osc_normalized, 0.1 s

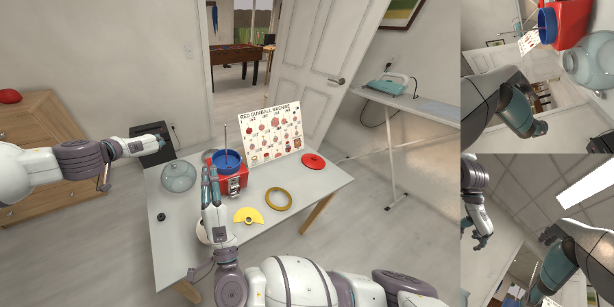R 522 62 972, 98 16 -10, 10 3 99, 119, tips 21 -16 150, 30 133 152, 6 133 153. L 719 326 1004, 84 32 -44, -37 93 -2, 34, tips 21 -21 153, 22 -95 155, 9 -54 93. Base. Head 0 41. Camera 227 0 1377, 75 0 -66, 0 -100 0

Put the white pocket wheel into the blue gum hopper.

[-0.030, 0.002, -0.053, -0.104, -0.040, 0.011, -1.00, 0.000, 0.000, 0.000, 0.000, 0.000, 0.000, 0.000, 0.000, 0.000, 0.000, 0.000, 0.000, 0.000, 0.000, 0.000, 0.43, 0.000, 0.000, 0.000, 0.000, 0.000, 0.000, 0.000, 0.000, 0.000, 0.000, 0.000, 0.000, 0.000, 0.000]
